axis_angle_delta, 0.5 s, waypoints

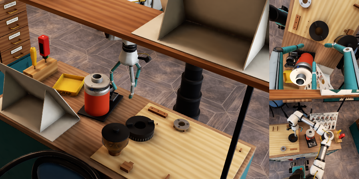R 547 -85 1049, 1 0 -100, 99 -15 1, 88, tips 0 -50 199, 44 26 199, -44 25 199. Base. Camera 1653 625 1991, -70 -42 -58, -55 83 6

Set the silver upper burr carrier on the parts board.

position: -0.4 -14.4 2.3; rotation: 0.00 0.01 -1.00 50.6; gripper: 8.5; thumb: 0.0 0.0 0.1; index: -0.2 -0.1 0.0; middle: 0.2 -0.1 0.0
base: 0.0 0.0 0.0
